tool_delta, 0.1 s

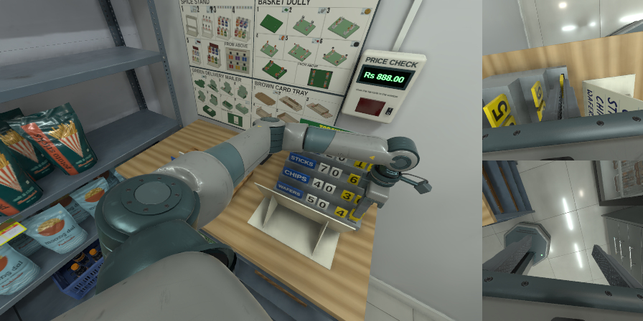R 549 288 -197, 0 100 0, 54 0 -84, 128. L 398 557 372, 0 100 0, -54 0 -84, 5. Base. Head 57 41. Camera 639, 0 65 76, 100 0 0

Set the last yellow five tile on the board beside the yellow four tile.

R500500500500500500500 L500501503500500500495 B500500500
